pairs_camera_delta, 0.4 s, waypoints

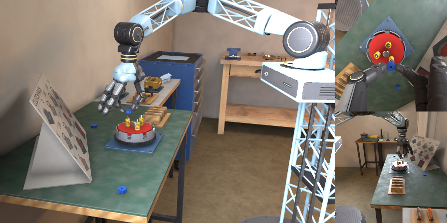R -153 -18 1235, -4 95 30, -82 13 -55, 20, tips 0 -24 176, 30 110 169, 0 20 178, -30 102 173. Base. Camera 1353, 3 -95 -30

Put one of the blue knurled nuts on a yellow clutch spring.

position x=-1 y=+7 z=+2 rotation rx=-0.1 ry=-0.8 rz=+0.0 grip=-14 thumb thumb_x=+0 thumb_y=+6 thumb_z=-2 index index_x=+0 index_y=+2 index_z=-1 middle middle_x=+0 middle_y=-8 middle_z=-3 ring ring_x=+0 ring_y=+0 ring_z=+0 | base forward=+0 left=+0 turn_left=+0.0
